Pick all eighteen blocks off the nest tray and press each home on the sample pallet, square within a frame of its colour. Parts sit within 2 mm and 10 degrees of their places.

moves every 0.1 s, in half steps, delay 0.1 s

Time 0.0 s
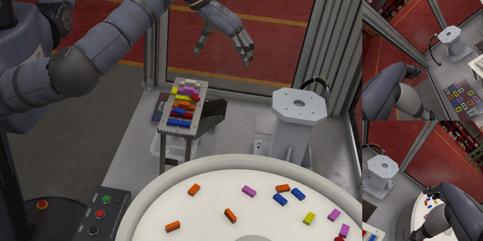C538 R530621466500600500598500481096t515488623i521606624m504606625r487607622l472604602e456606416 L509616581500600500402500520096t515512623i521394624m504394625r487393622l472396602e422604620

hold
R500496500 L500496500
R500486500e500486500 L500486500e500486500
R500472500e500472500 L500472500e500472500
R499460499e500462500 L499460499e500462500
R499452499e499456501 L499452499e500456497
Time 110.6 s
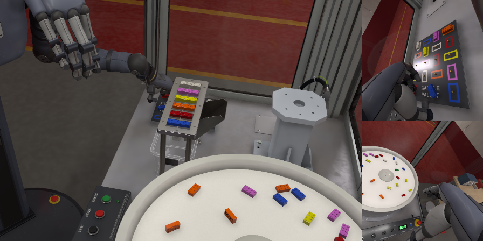C538 R461583395500600500567500426096t515488623i521606624m504606625r487607622l472604602e371568399 L496736574493598519407500463025t517481606i516425608m506456574r490459566l478461560e397682568

L501532501500498500500e513490525
L500524500e510492522
L500518500e507492517
hold
L500502500
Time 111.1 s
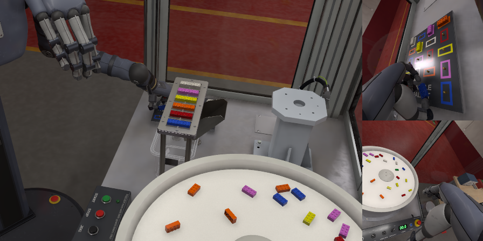C538 R461583395500600500567500426096t515488623i521606624m504606625r487607622l472604602e371568399 L496745574492598520408500461025t517481606i516425608m506456574r490459566l478461560e400679574

L500500500
hold
Lt500497500i501504500
Lt500496500i501505500
Li500505500
Lt500498500i500505500
Li500505500
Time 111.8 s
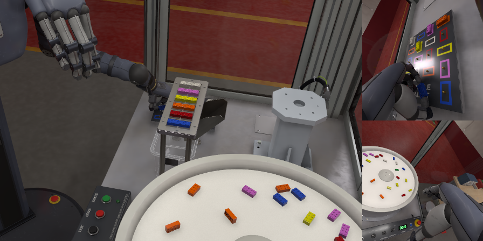C538 R461583395500600500567500426096t515488623i521606624m504606625r487607622l472604602e371568399 L496745574492598520408500461020t516478606i517430608m506456574r490459566l478461560e400679574

Lt501497500i501505500
Lt500501500i500501499
Lt500498499i500503498m500500499r500500499l501500499
Lt500494498i501506497m500500497r500500497l501500497
Lt500492498i501508497
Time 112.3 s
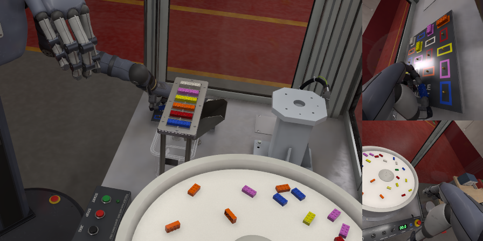C538 R461583395500600500567500426096t515488623i521606624m504606625r487607622l472604602e371568399 L496745574492598520408500461017t517477606i517433607m506456574r490459566l479461560e400679574

Lm500500497r500500497l501500497
Lt501492497i502510496m500500497r500500497l501500497
Lm500500497
Lm500500497r500500497l500500498
hold
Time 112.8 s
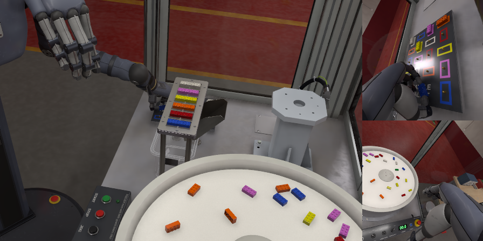C538 R461583395500600500567500426096t515488623i521606624m504606625r487607622l472604602e371568399 L496745574492598520408500461016t517475606i518433608m506456569r490460561l480461555e400679574

Li501510496m500500497r500499497l500500498
hold
Lm500500497l500499498
L500500500m500499498r499499498
L500494500e502494510
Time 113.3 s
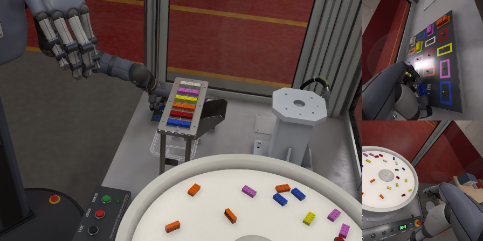C538 R461583395500600500567500426096t515488623i521606624m504606625r487607622l472604602e371568399 L496745574492598520408500461015t517475606i517433608m506456564r490459557l479460552e400679574

L500486500e503488521
L500476500m500499499r500499499l500499500e506484529
L499470501e503484527
L500464500
L500464500
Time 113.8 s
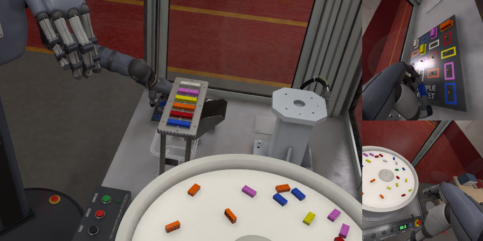C538 R461583395500600500567500426096t515488623i521606624m504606625r487607622l472604602e371568399 L496739575492598520408501461016t518475607i517433608m506455562r490457556l478459551e401676579

L500478500
hold
L500500500
hold
L501498501500502500500
L509492505500506503500
L519484509499512507500
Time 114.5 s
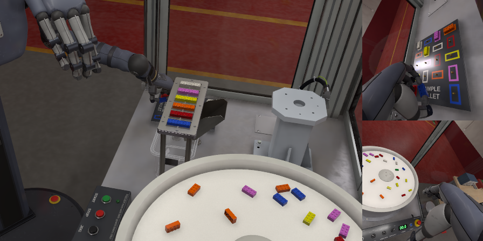C538 R461583395500600500567500426096t515488623i521606624m504606625r487607622l472604602e371568399 L496735575492598520408500462016t518475607i517433608m506455562r490457556l478459551e401675581

L536474519498520511500
L554466530498524514500t499493497l500499500
L561466536496526513500
L560468541495528509500
L556476539493530502500
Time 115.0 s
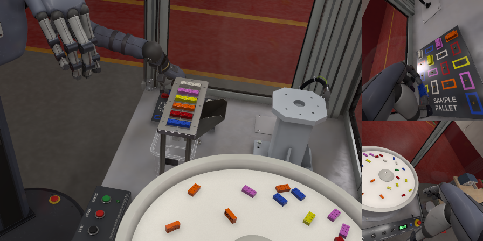C538 R461583395500600500567500426096t515488623i521606624m504606625r487607622l472604602e371568399 L507729580486597520403491479016t517475607i517433608m506455562r490457556l478458551e414668591

L550486537493530496500
L542500535494530492500
L536510529492528490500
L527522521494526492500
L516532512495522493500
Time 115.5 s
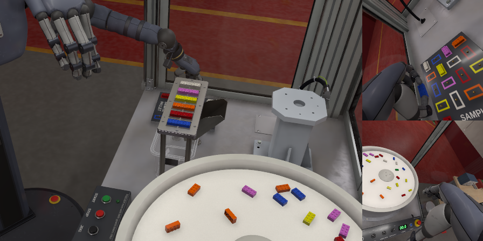C538 R461583395500600500567500426096t515488623i521606624m504606625r487607622l472604602e371568399 L520727590494598517401493507016t517475607i517433608m506455562r490457556l478458551e423658599

L506536505
L501532501499504499500
L499520499
hold
hold
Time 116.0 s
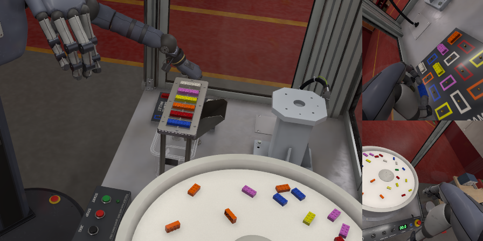C538 R461583395500600500567500426096t515488623i521606624m504606625r487607622l472604602e371568399 L522734591498599516402495517016t517475607i517433608m506455562r490457556l478458551e426658599

hold
L499520499504498496500
L499538499507496493500
L497540500505496494500
L500530500
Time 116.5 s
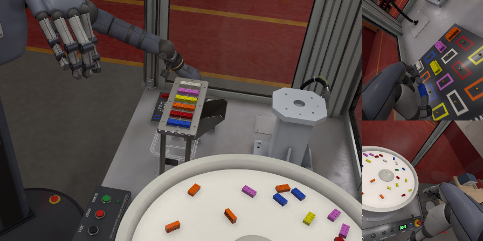C538 R461583395500600500567500426096t515488623i521606624m504606625r487607622l472604602e371568399 L522740591501598518401498515016t517475607i517433608m506455562r490457556l478458551e425661597

L499524499
L499516499t499492496
L497514500
L499516501
L500518503
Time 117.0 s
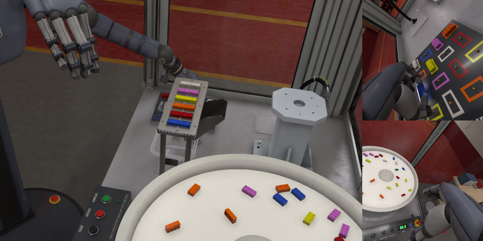C538 R460583395500600500567500426096t515488623i521606624m504606625r487607622l472604602e371568399 L522743591502598519401499515016t516475606i517433608m506455562r490457556l478458551e425664594

L500518503
L500514503
L499512501
hold
hold
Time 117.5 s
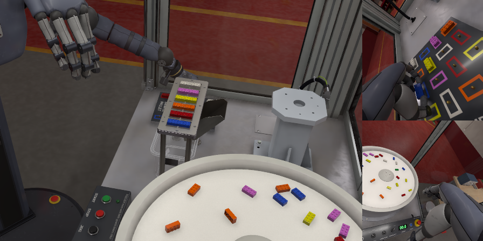C538 R460583395500600500567500426096t515488623i521606624m504606625r487607622l472604602e371568399 L522745591502598519401499515016t516475606i517433607m506455562r490457556l478458551e425665593

hold
Lt500495498i501507499
L500502503t500498499i500503499
Lt500501500i500499500
L500500503t500503500i500498500
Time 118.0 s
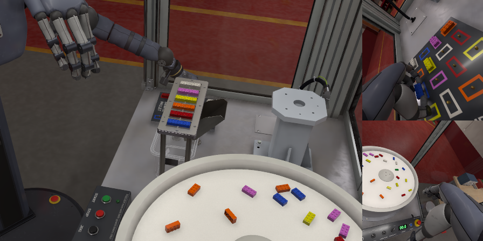C538 R460583395500600500567500426096t515488623i521606624m504606625r487607622l472604602e371568399 L522745591502598519401499515016t516475606i517433608m506455562r490457556l478458551e425665593

Lt499504500i500497500
L500496500t499504500
L499488499
L500480500501500499500t500501500i499498500m500501502r500501502l500501501
L499482507508500497500m500502506l500500503
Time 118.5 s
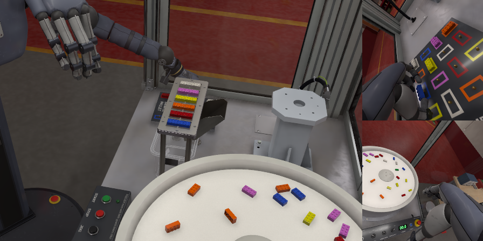C538 R461583395500600500567500426096t515488623i521606624m504606625r487607622l472604602e371568399 L522744591502598519401499515023t515480606i517429607m506455562r490457556l478458551e425664594

L499484510512500495500t501499500i500498500m500502507r500502506l500501504
L499490507510500498500i500499500m500501507r500501504l501502506
Lt501500500m500500506
Lr500500502l501500502
Lr500500502l501500502
